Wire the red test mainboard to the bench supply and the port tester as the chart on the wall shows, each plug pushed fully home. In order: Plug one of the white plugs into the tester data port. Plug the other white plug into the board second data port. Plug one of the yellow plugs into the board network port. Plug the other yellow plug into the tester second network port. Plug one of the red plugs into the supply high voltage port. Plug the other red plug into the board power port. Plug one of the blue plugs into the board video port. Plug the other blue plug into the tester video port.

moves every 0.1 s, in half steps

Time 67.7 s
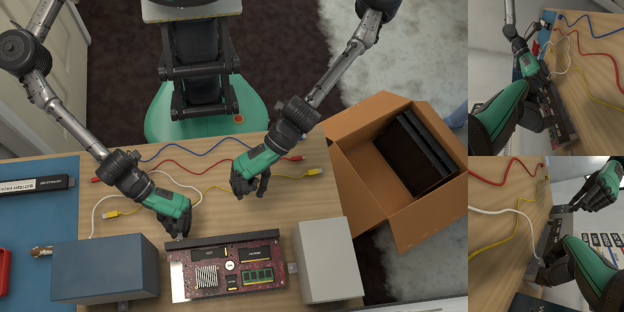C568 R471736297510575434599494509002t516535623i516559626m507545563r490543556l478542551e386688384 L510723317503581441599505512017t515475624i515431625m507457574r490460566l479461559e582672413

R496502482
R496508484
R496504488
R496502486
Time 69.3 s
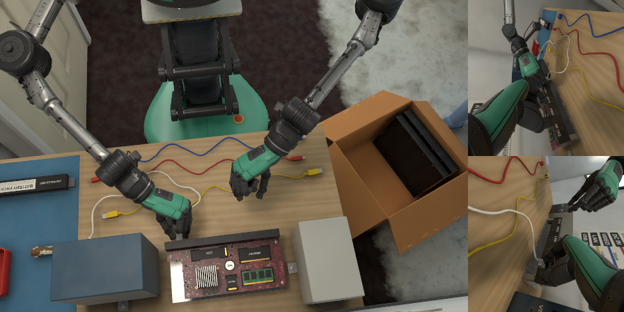C568 R471736296509574434600495508006t514532624i516561627m507545563r490543556l478542551e386688384 L510723317503581441599505512017t515475624i515431625m507457574r490460566l479461559e582672413

Rt500498500i500502500
Rt500495500i499506499m500500502r500499501l500499501
Rt501491500i499509499r500499502l500499504
Rt501494500i499506499m500499507r500498506l500499503
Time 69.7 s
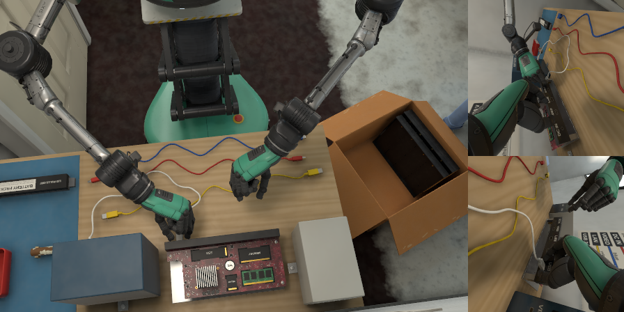C568 R471736296509574434600495508015t514526624i516567626m507545564r490542557l478541553e386688384 L511723317503581441599505512017t515475624i515431625m507457574r490460566l479461559e582672413

Rt501499501i499502500m500497506r500499504l501498506
R500496502m500499508r500498506l500500503 Lt500499500i500501500
R498480506t500502500m500499504r500499505l500500503 L506500504500492500500
R496464512500502500500l500500502 L512500508500484500500
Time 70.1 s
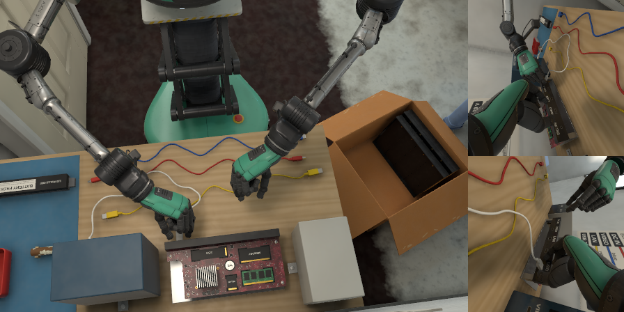C568 R470734297509574434600495508014t515527625i515568626m507543572r490540564l478540558e385688384 L512723317505581441599505516016t515475624i515431625m507457574r490460566l479461560e582672413

R484460520500514500500m499500502l501499502 L518500514500478500500
R471468525502526500500r500500501l501500501e462464515 L524500519500470500500
R463476527502532498500l501500501e460470519 L528500521500464500500
R461480527502536498500m500501501 L527502523500462500500
